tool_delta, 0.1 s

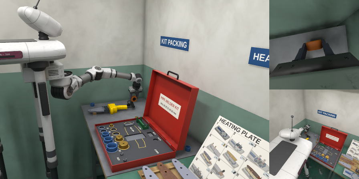R -2 637 1772, -16 90 40, 92 -1 39, 49. Base. Camera 676, 0 30 95, 100 -1 0

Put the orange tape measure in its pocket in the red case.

R501500497500500500491 B500500500
